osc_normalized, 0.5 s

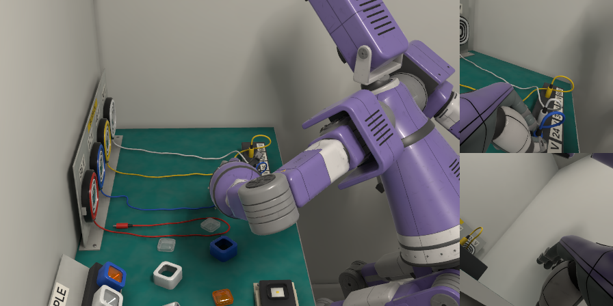R 297 -161 23, 93 16 -34, 34 6 94, 96, tips 15 -12 123, 21 106 124, 4 106 125, -13 107 122. L 337 163 65, -23 -71 -66, -94 33 -2, 0, tips 16 -38 125, 16 -58 126, 6 -45 62, -10 -43 56. Base. Camera -412 1272 954, 52 -68 -52, -79 -61 2

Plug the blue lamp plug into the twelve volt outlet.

[0.000, 0.000, 0.000, 0.000, 0.000, 0.000, -1.00, 0.000, 0.000, 0.000, 0.000, 0.000, 0.000, 0.000, 0.000, 0.000, 0.000, 0.000, 0.000, -0.006, -0.002, -0.019, -0.025, -0.041, -0.277, 1.00, 0.000, 0.000, 0.000, 0.000, 0.000, 0.000, 0.000, 0.000, 0.000, 0.000, 0.000, 0.000, 0.000, 0.000, 0.000]
